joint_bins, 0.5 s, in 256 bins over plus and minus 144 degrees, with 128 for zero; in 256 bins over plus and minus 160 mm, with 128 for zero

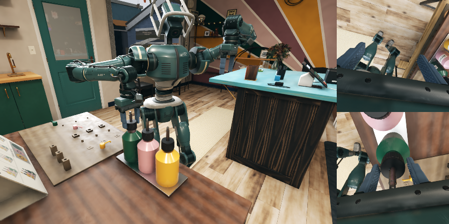R joints 70 75 -69 116 86 -93 -165, 386 -341 990, 0 1 -100, 43 -90 -1, 57. L joints 128 38 -101 103 -58 96 -88, 401 142 1194, 0 0 -100, 47 -88 0, 110. Torso joints 434. Base. Camera 1031 -466 1307, -84 39 -38, 42 91 2

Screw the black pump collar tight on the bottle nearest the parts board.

128 128 128 128 128 128 128 98 128 128 128 128 128 128 128 255 128 128 128 128
